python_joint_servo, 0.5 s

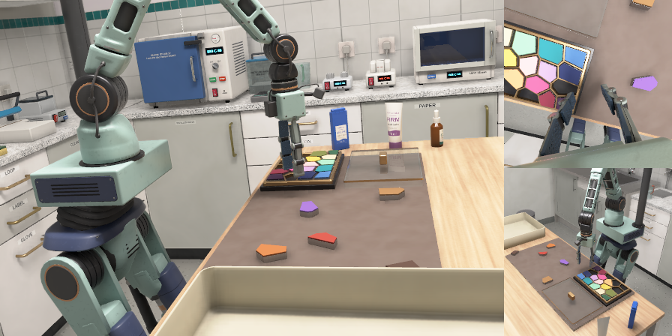R joints -13 26 12 118 -9 37 -1, 416 172 85, 0 1 -100, 53 -85 0, 61. Torso joints 417. Base. Camera 683 -1064 447, -28 92 -27, 96 25 -12
arm.servo_j([-0.231, 0.449, 0.218, 2.061, -0.151, 0.641, -0.016])
arm.gripper.move(0.061)
torso.move(0.417)
base.move(0.000, 0.000, 0.000)

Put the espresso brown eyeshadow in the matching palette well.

arm.servo_j([-0.041, 0.523, 0.086, 1.913, -0.070, 0.707, 0.022])
